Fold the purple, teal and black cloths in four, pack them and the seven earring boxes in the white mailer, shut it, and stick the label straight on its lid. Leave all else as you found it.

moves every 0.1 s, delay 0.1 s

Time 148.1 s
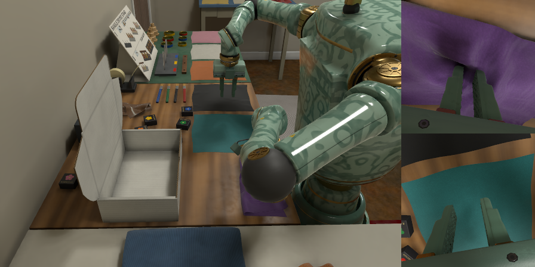C535 R527637509500600500600500499032e555572575 L544661417500600500504500600021e529591348

L500502499500500500508
hold
L500502500500500500507
hold
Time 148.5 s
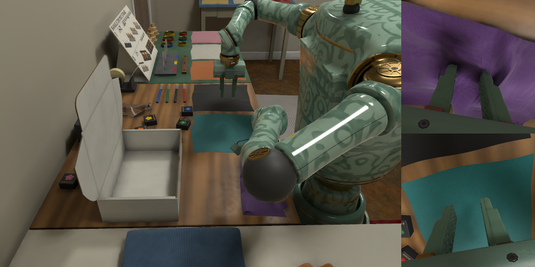C535 R527637509500600500600500499032e555572575 L544661417500600500504500600035e529591348

L500501500500500500505
L500498500
L499495500500499500516
L498496500
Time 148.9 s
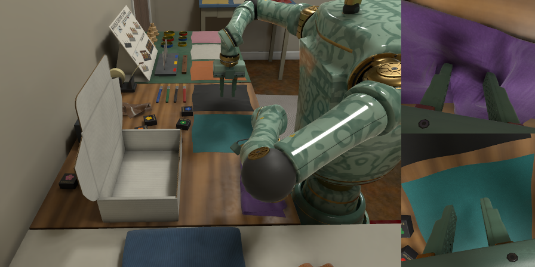C535 R527637509500600500600500499032e555572575 L544661417500600500504500600053e529590348

L498498500500500500516
L498499500
L498500500
L499502500
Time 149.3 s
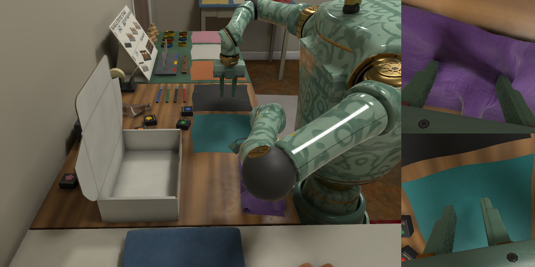C535 R527637509500600500600500499032e555572575 L543660417500600500503500600072e529589348

L500503500
L500504500
L500504500
L501503499
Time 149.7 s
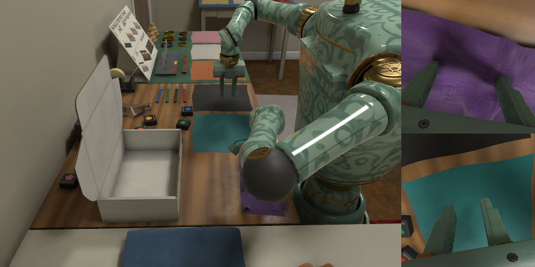C535 R527637509500600500600500499032e555572575 L543661417500600500503500600072e529590348

hold
hold
hold
L501503499499500500495
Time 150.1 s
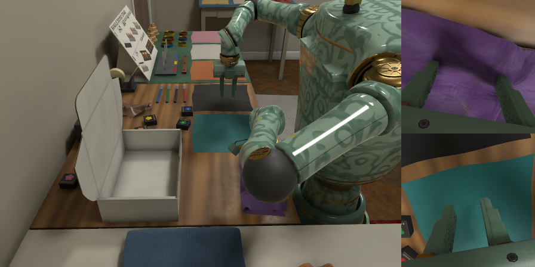C535 R527637509500600500600500499032e555572575 L543661417500600501503499600072e529590348

hold
hold
hold
L500503499499500500496
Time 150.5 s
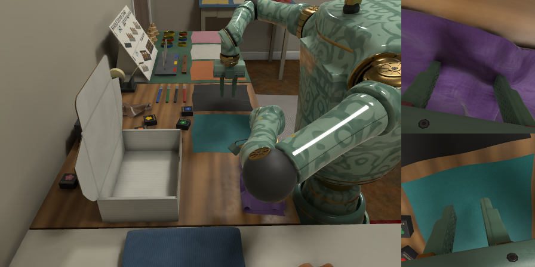C535 R527637509500600500600500499032e555572575 L543661417499600500503500600067e529590348

hold
L500503499499500500496
hold
L501503499499500500495
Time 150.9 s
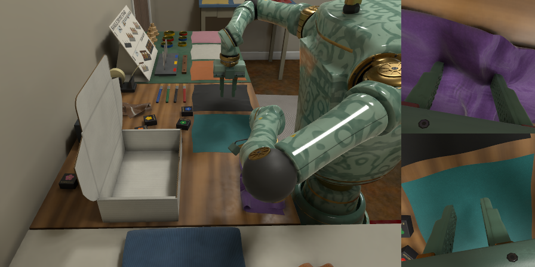C535 R527637509500600500600500499032e555572575 L543661417500600500503500600060e529590348

hold
L501503499499500500496
hold
L500503499499500499496
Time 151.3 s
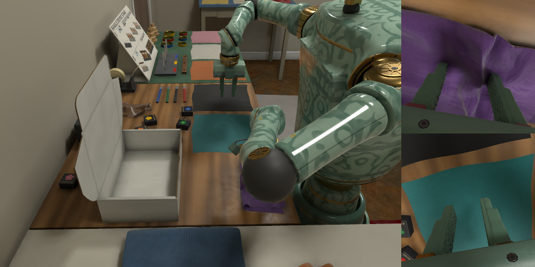C535 R527637509500600500600500499032e555572575 L543661417499600500503500600051e529590348

hold
L500503499499500500496
hold
L501503499500500500495
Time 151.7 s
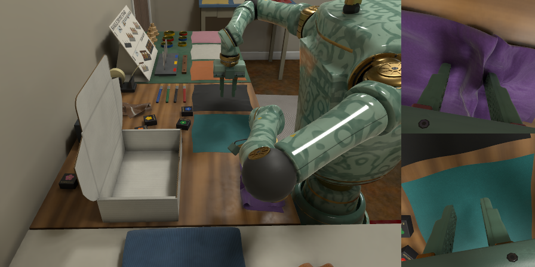C535 R527637509500600500600500499032e555572575 L543661417500600500503500600044e529590348

hold
L501503499499500500496
hold
L501503499499500500496
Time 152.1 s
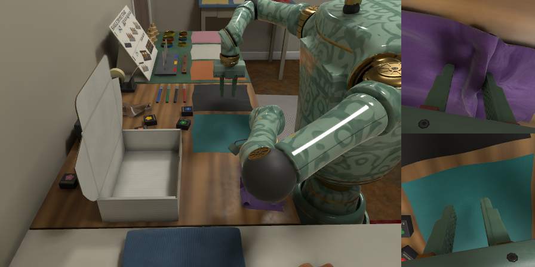C535 R527637509500600500600500499032e555572575 L543661417500600500504500600035e529590348

hold
hold
hold
R504503483500500500497 L500495499
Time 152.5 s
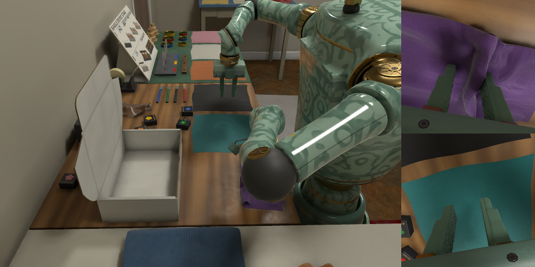C535 R527637509500600500600500499032e555572575 L543661417500600500504500600032e529590348

R509507465 L500486499500500500504
R510508458500500501496 L500481499500500500500
R510507459500500501492 L501482498500500500492
R511507460 L501489494
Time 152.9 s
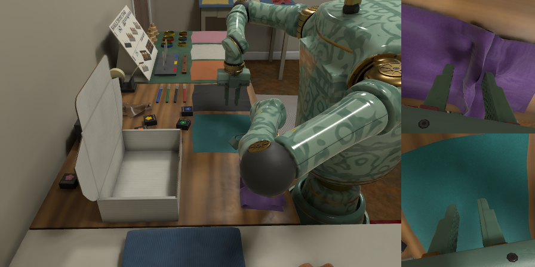C535 R529640497500600501600500499025e544574567 L543656417500600500503500600036e528586348

R510508460499500500496 L501497488500500500492
R510508459 L501500485
R510507460499500500496 L501501484500500499492
R510507460 L501501484
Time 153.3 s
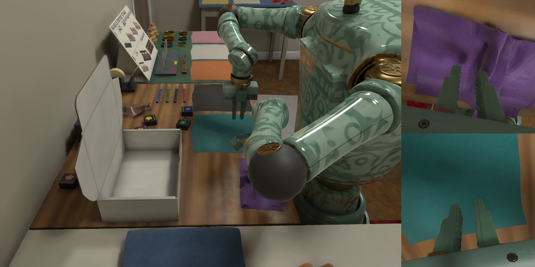C535 R534644477500600500600500499013e529576550 L543654412500600500503500600012e531584343

R510508460499500500497 L501501485499500500495
R511508460 L501500485
R511507460e488510455 L501501486
R510507460e491510456 L502504490
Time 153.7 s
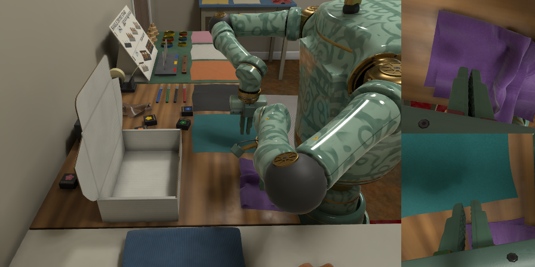C535 R539647459500600500600500499009e520578530 L543654405500600500503500600003e536583336

R510508462e494509458 L501508495
R507510471e498510468 L501509497
R504511481500500500503e501512479 L501509498
R504512486500500500503e501511486 L501505499
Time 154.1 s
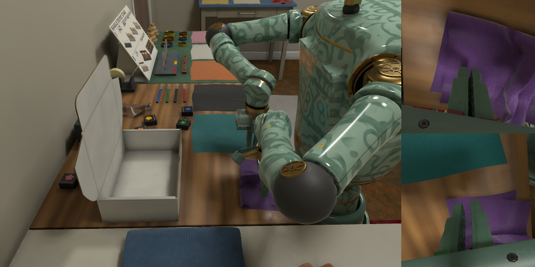C535 R542651445500600500600500499009e517582512 L544658402500600500503500600003e539585333

R504512487499500500495
R504512486
R503511487
R502509492
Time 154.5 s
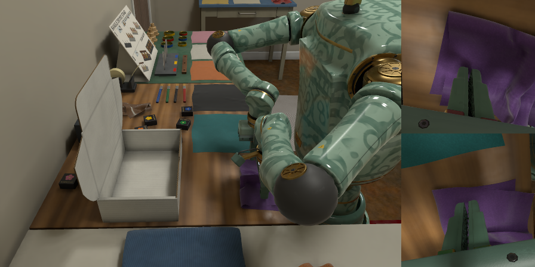C535 R543656439500600500600500499004e518587505 L544659402500600499503501600003e540586333

R501507498 L500500500
R500507501 L500502500
R500507501 L501504500
R500506500 L501504500
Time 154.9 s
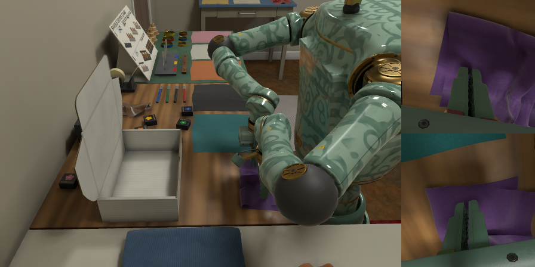C535 R544660437500600500600500499004e518590504 L544659402500600499503501600003e540586333

R500505500 L500504500
R501503500 L500504500
L500504501
hold
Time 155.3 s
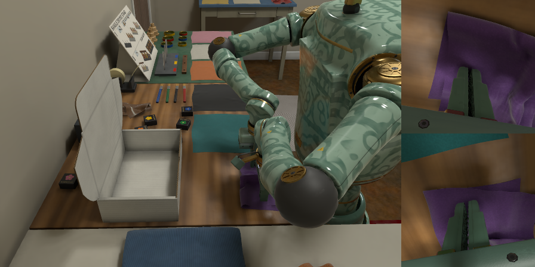C535 R544662437500600500600500499004e519592504 L544661402500600499503501600003e540587333

L501501500
hold
hold
L500501497
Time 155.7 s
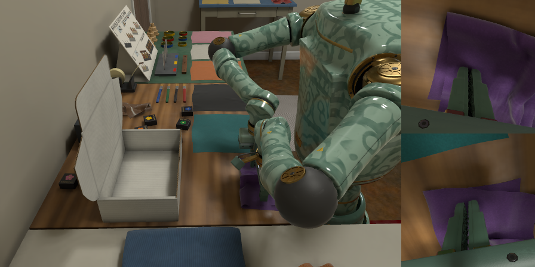C535 R544662437500600500600500499004e519592504 L544661402500600500503501600003e540588333

L500501494
R500502500 L500501493
L501501493
L501501493
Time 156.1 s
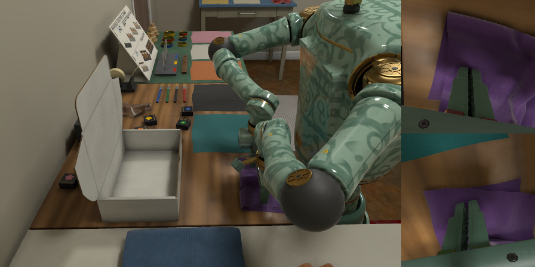C535 R544662437500600500600500499004e519592504 L543661400500600500503500600003e542587331

L500501493500500500500
L500501493
L500501492
L500501492
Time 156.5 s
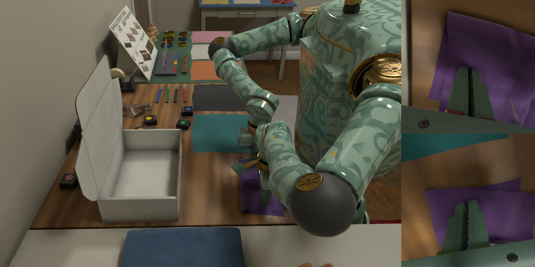C535 R544662437500600500600500499004e519592504 L543661397500600500503500600003e545587328

L500501493
L500501493
L500501493
L500501493
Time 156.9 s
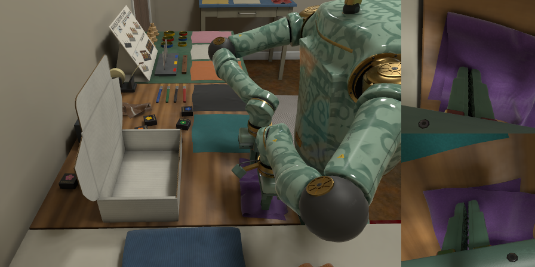C535 R544662437500600500600500499004e519592504 L543661394500600500504500600003e548586326

L499501493
L499501492
L500501492
L500501493
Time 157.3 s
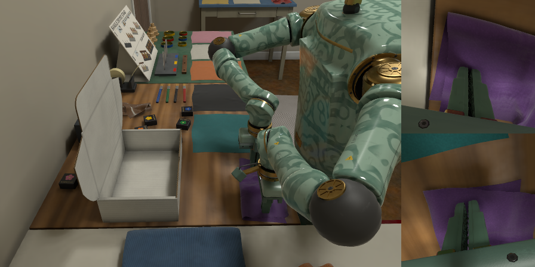C535 R544662437500600500600500499004e519592504 L543661392500600500504500600003e550585323

L500501493
L500501492
L500501492
L500501493
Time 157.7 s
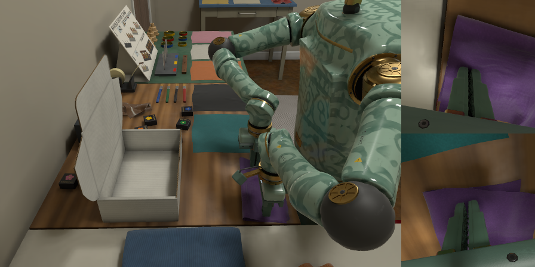C535 R544662437500600500600500499004e519592504 L543661389500600500503500600003e554584321

L499501493
L499501492
L500501492500500500500
hold
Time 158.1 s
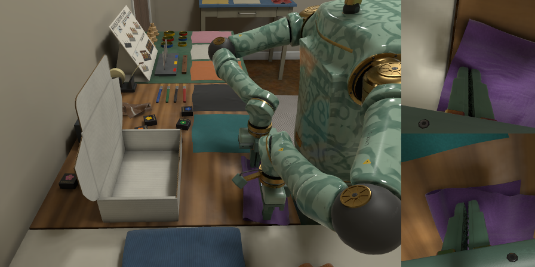C535 R544662437500600500600500499004e519592504 L543661386500600500504500600003e557584319

hold
hold
R500497501500500500505 L499497499500500500506
R500492502500500500506 L498493499500500500507
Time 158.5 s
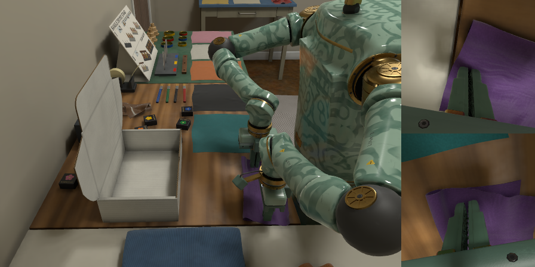C535 R544662437500600500600500499007e519592504 L543661385500600500504500600003e558583318

R500488502 L498490501
R500487504500500500505 L498489503499500500513
R496486517 L497487510
R491485531500500500504 L495484517500500500514
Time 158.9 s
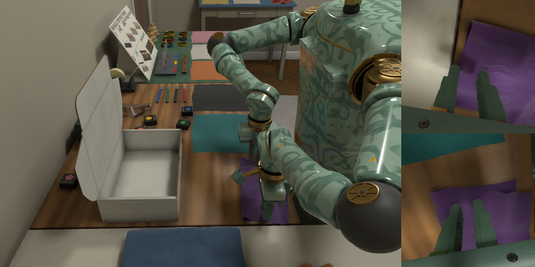C535 R544657438500600500600500499015e518588505 L542658385500600500504500600023e557582318

R490484538e501488540 L494483521
R491484538501500500505e503488541 L495483522500500500513
R490484537e506487541 L496483521
R490484537501500500504 L497484520500500500507
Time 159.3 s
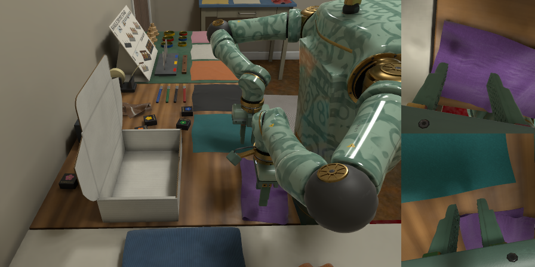C535 R540651453500600500600500499024e518582521 L540650394500600500504500600050e548579324

R490484538 L498490521
R490484538500500500504 L500497521500500500508
R490485537 L501500520
R491486537 L501500520500500500507
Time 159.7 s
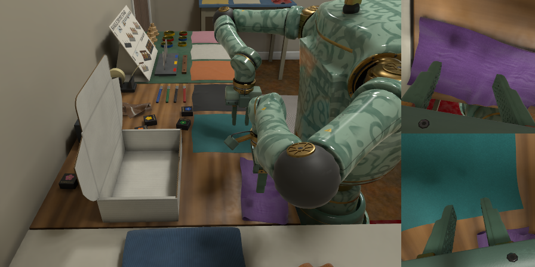C535 R535643470500600499600500499032e524576541 L539646403500600500504500600065e538576333

R491492540 L500500521
R491500544 L500500520
R492504545 L501499512
R492504545
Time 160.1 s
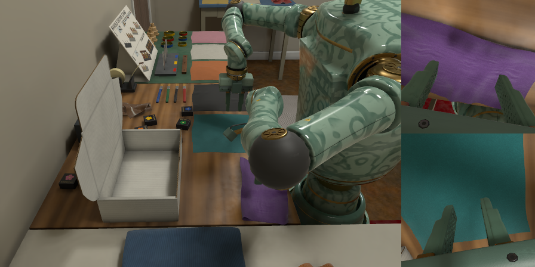C535 R530640490500600499600500499032e536574559 L539646413500600499504501600072e530577342

R492503544501500500500
R492503541 L500500500
R495502525
R499501508
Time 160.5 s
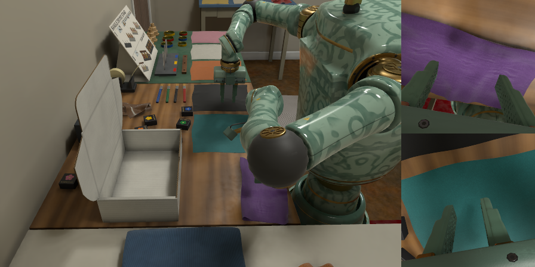C535 R527642508500600499600500499032e553575574 L539646413500600500503500600072e530576343

hold
hold
hold
hold
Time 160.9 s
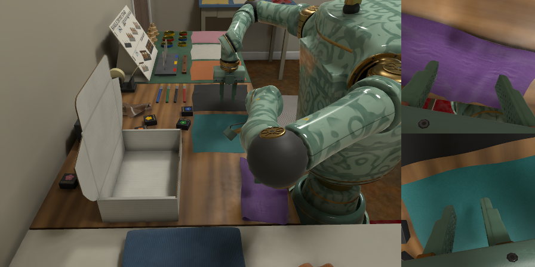C535 R527642509500600500600500499032e555575575 L539646413500600500504500600072e530576343

L504507499
L508515499500501500500
L509518500500502500500
L509518500
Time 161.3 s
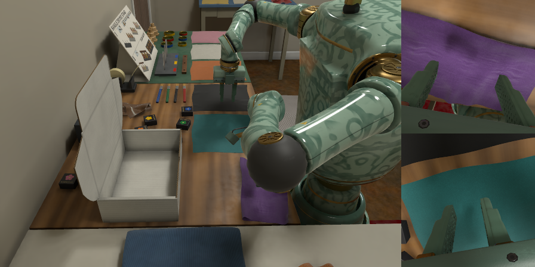C535 R527642509500600500600500499032e555575575 L541650413500600500505500600072e530579343

L508517500500501500500
L508517500
L505513500500501500500
L502508500
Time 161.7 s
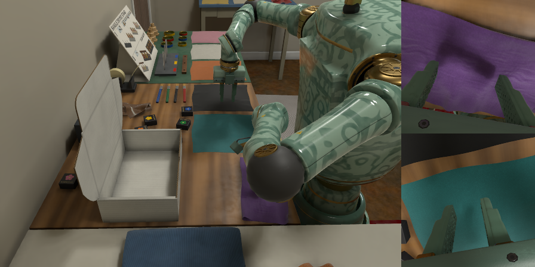C535 R527642509500600500600500499032e555575575 L544658413500600500506500600072e530586344

L501505500
L501505500
L500506500
L500506500
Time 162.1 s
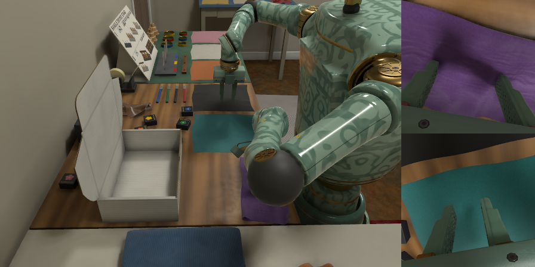C535 R527642509500600500600500499032e555575575 L545660413500600499507501600072e531588344

hold
L500503499500500500495
hold
hold
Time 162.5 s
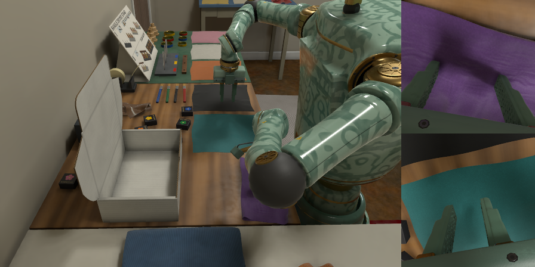C535 R527642509500600500600500499032e555575574 L544661413500600500507500600067e532589344

hold
L500503500500500500495
hold
L500503499499500500495
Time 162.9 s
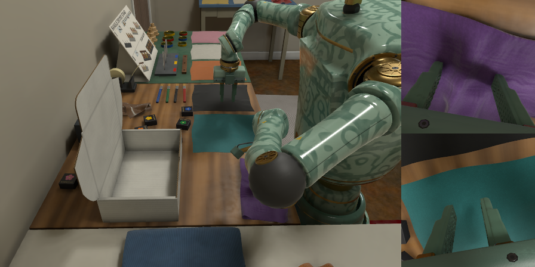C535 R527642509500600500600500499032e555575575 L544661413500600500507500600062e532589344

hold
L500503499500500500495
hold
L501503499499500500496
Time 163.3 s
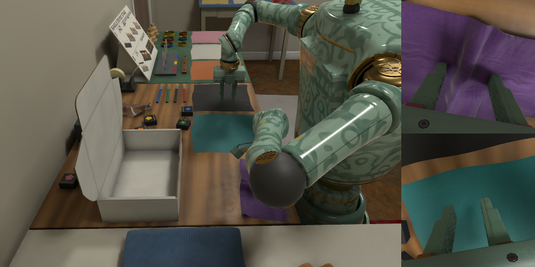C535 R527642509500600500600500499032e555575575 L544661413500600501507499600052e532589344

hold
L500503499500500500495
hold
L500503499499499500495
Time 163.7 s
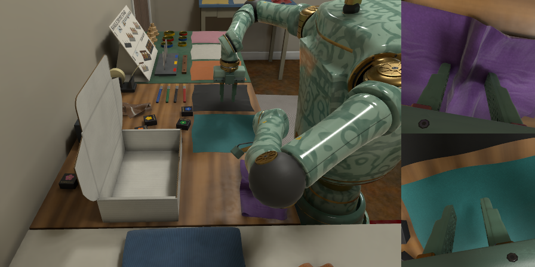C535 R527642509500600500600500499032e555575575 L544661413499600501507499600044e532589344

hold
L500503499500500500495
hold
L501503499499500500495
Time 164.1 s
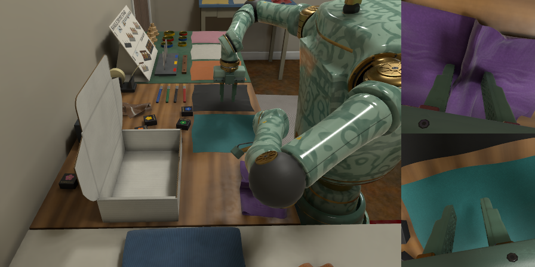C535 R527642509500600500600500499032e555575575 L544661413499600500507500600035e532589344

hold
L500503500500500499496
hold
L500503499500500500495
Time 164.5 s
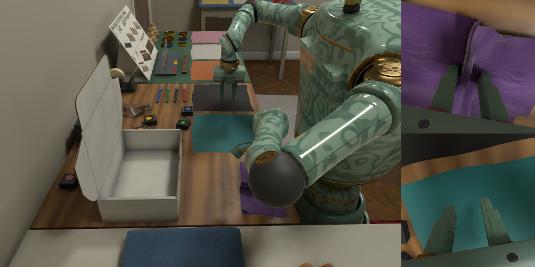C535 R527642509500600500600500499032e555575575 L544661413500600500507500600026e531589344

hold
L500503499499500500495
hold
L501503499500500500495
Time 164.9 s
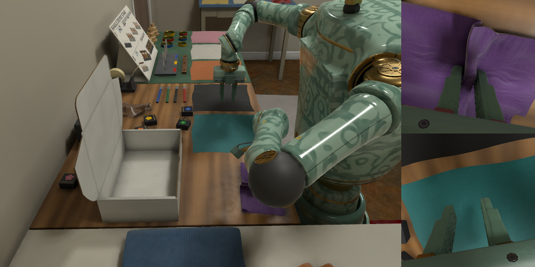C535 R527642509500600500600500499032e555575575 L544661413500600500507500600017e531589344

hold
L500503499500500500496
hold
L500503500499500499496
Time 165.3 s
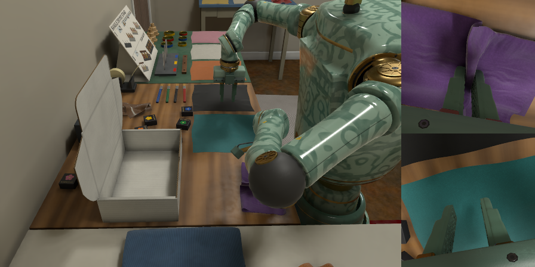C535 R527642509500600500600500499032e555575575 L544661413499600500507500600010e531589344

hold
L500503499500500500500
hold
hold
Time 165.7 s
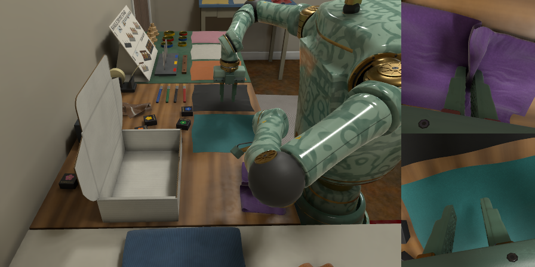C535 R527642509500600500600500499032e555575575 L544661413500600500507500600008e531589344

hold
hold
hold
L500496500
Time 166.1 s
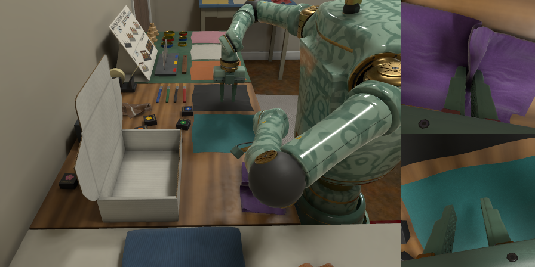C535 R527642509500600500600500499032e555575575 L544661413500600500507500600008e531589344

L499490500
L499486500
L500485499
L499484500
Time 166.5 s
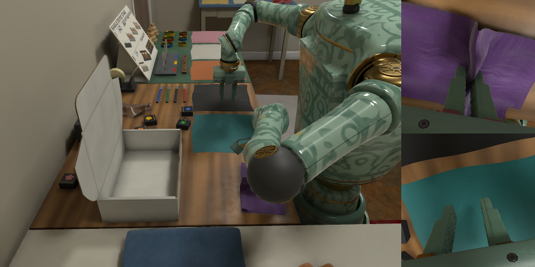C535 R527642509500600500600500499032e555575575 L544657413500600500507500600008e531586344

L498485500
L497484500
L494483499
L493483499500499500500
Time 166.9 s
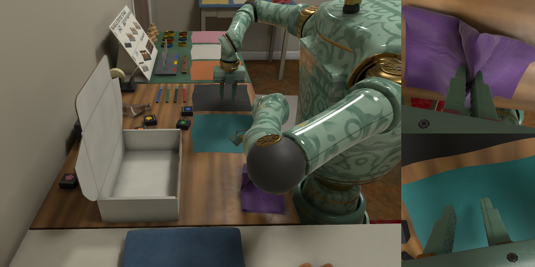C535 R527642509500600500600500499032e555575575 L543650413500600500507500600008e530580344

L493483500
L492483500e501489497
L492483499
L493483499
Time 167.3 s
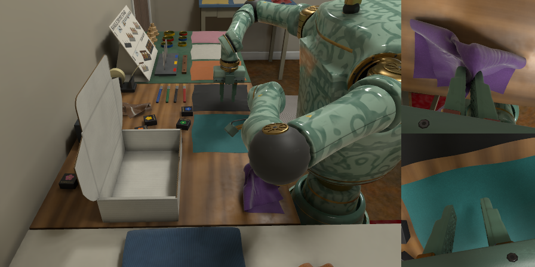C535 R527642509500600500600500499032e555575575 L539642413500600500506500600008e530574342

L492483499
L488482497
L485482496500499500500
L483481495500498500500
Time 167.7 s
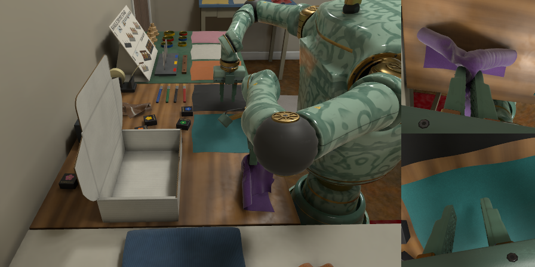C535 R527642509500600500600500499032e555575575 L536636412500600500506500600008e531568341

L482481495500498500500
L482481495500498500500
L482481495
L483482495500499500500
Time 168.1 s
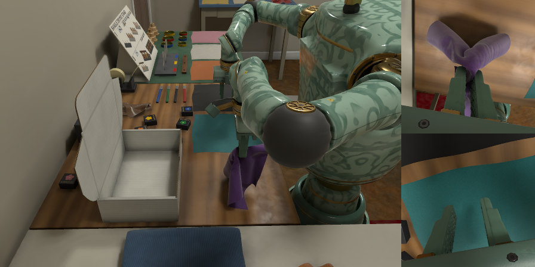C535 R527642509500600500600500499032e555575575 L527626409500600500503500600008e534563338

L483482495500498500500
L482481495
L482480495500498500500
L483481495
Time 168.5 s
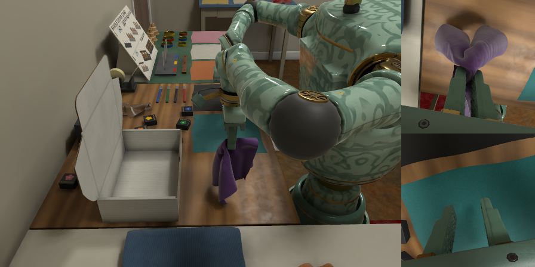C535 R527642509500600500600500499032e555575575 L519618407500600500501500600008e535558337

L484483495500499501500
L490489497500499501500
hold
hold
